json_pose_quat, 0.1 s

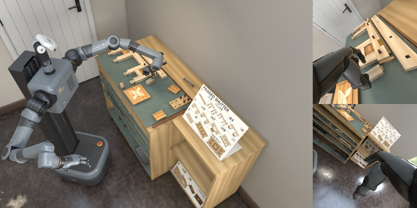R 373 -449 1005, 1 -1 -100, 70 72 0, 96, tips 17 -13 122, 29 106 123, 6 107 125, -18 107 121. L 558 446 911, 0 -1 -100, 85 -53 1, 21, tips 17 -21 108, 26 -72 109, 6 -44 75, -13 -40 66. Base. Camera 960 -968 2294, -15 63 -76, 97 24 0
{"right": {"position": [0.373, -0.449, 1.005], "rotation": [0.006, 0.375, 0.927, -0.002], "gripper": 0.096, "thumb": [0.017, -0.013, 0.122], "index": [0.029, 0.106, 0.123], "middle": [0.006, 0.107, 0.125], "ring": [-0.018, 0.107, 0.121]}, "left": {"position": [0.558, 0.446, 0.911], "rotation": [0.003, 0.876, 0.483, 0.000], "gripper": 0.021, "thumb": [0.017, -0.021, 0.108], "index": [0.026, -0.072, 0.109], "middle": [0.006, -0.044, 0.075], "ring": [-0.013, -0.040, 0.066]}, "base": [0.000, 0.000, 0.000]}

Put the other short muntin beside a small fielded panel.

{"right": {"index": [0.029, 0.106, 0.124]}, "left": {"position": [0.557, 0.448, 0.901], "rotation": [0.003, 0.860, 0.510, 0.000], "thumb": [0.017, -0.020, 0.108]}}
